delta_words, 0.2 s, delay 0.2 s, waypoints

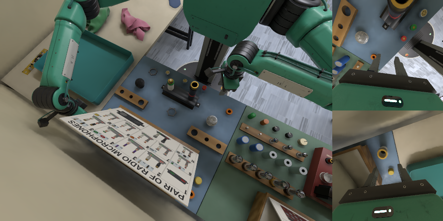R -372 617 189, 0 100 0, -79 0 61, 58. L 223 599 313, 0 100 0, 4 0 100, 40. Base. Camera 745, -4 94 33, 100 4 0

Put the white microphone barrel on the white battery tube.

R left 12 down 17 near 32 tipnear 1 cw 2 tipright 1 L right 0 cw 1 B500500500
